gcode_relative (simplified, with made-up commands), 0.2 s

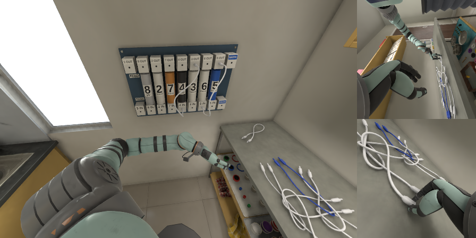R 406 -354 868, 6 15 -99, 92 -40 0, 4, tips 12 25 105, 14 46 105, 6 37 55. L 427 103 1027, 57 -60 -57, 39 80 -45, 25, tips 13 -20 104, 18 -59 105, 4 -58 105. Base. Head 40 36. Camera 73 56 1509, 60 52 -60, 64 -77 -2

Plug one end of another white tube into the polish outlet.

T1 G91 G1 X-0.3 Y-0.5 Z20.8 A0.0 B0.0 C0.0 S0.0
T1 M100 (thumb) 0.2 -10.2 6.3
T1 M100 (index) -1.5 9.6 7.2
T2 G91 G1 X-0.2 Y-0.4 Z0.3 A0.0 B0.0 C0.0 S25.8
